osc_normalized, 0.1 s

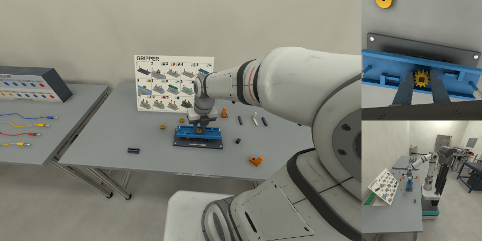R 376 104 72, 1 0 -100, 26 -97 0, 26. Base. Camera 3 157 524, 68 6 -73, 8 -100 0

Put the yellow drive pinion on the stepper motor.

[-0.002, 0.000, -0.013, 0.000, 0.000, 0.000, 0.71, 0.000, 0.000, 0.000]
